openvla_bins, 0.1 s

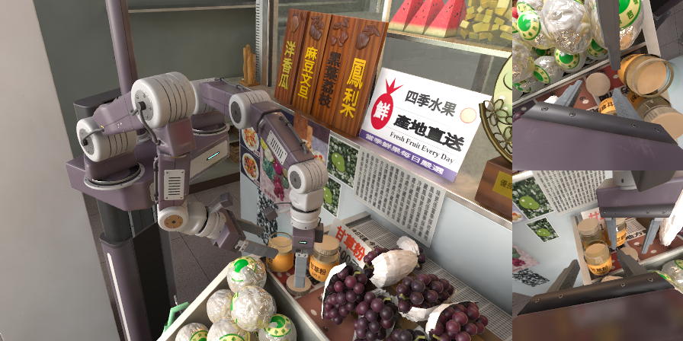R 22 180 940, 78 35 52, 35 45 -82, 84. L 107 246 905, -1 89 45, 13 -44 89, 68. Camera 699, 0 -88 -47

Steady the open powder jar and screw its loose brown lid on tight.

128 128 128 128 128 128 195 128 135 132 128 128 128 159
